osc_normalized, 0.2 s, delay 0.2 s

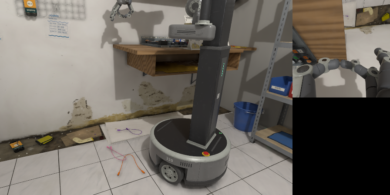R 643 23 1091, 28 -27 -92, 61 79 -5, 0, tips 0 -16 157, 30 97 175, 0 7 158, -30 97 175. Base. Camera -438 1201 985, 55 -77 -34, -81 -59 3

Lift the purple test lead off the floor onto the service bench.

[-0.082, 0.231, -0.110, 0.117, -0.126, -0.257, 0.56, 0.000, -0.022, 0.000, 0.000, 0.046, -0.042, 0.000, 0.033, -0.005, 0.000, 0.052, -0.044, 0.000, 0.000, 0.000]
